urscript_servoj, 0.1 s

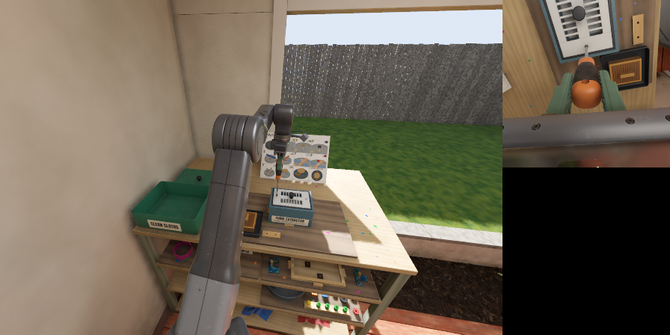R joints 40 49 39 0 91 92, 524 -470 1144, 0 0 -100, -75 67 0, 31. Torso joints 512. Camera -88 -40 1577, 77 -37 -52, -43 -90 0
servoj([0.6917, 0.8605, 0.6883, -0.0010, 1.5897, 1.6081])
rq_move(183)
set_torso([0.512])

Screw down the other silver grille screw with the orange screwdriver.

servoj([0.6913, 0.8600, 0.6968, -0.0004, 1.5787, 1.7836])
rq_move(206)
